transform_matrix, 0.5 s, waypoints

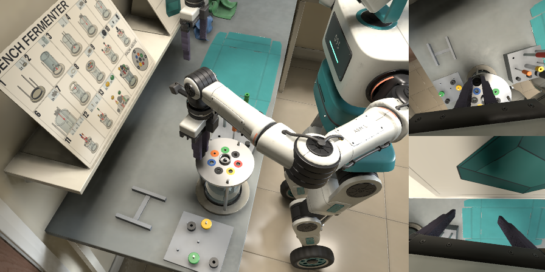R 550 -240 232, 0 0 -100, -39 -92 0, 128. L 519 211 195, 0 0 -100, -51 -86 0, 24. Base. Camera 500 791 973, 1 -63 -77, -100 -2 0
right matrix: 0.921 -0.390 0.001 0.550 -0.390 -0.921 0.003 -0.240 0.000 -0.003 -1.000 0.232; gripper: 0.128
left matrix: 0.862 -0.508 0.004 0.519 -0.508 -0.862 0.003 0.211 0.002 -0.005 -1.000 0.195; gripper: 0.024
base: 0.000 0.000 0.000

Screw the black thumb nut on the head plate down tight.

left matrix: 0.936 0.352 0.000 0.519 0.352 -0.936 0.005 0.211 0.002 -0.005 -1.000 0.195; gripper: 0.036
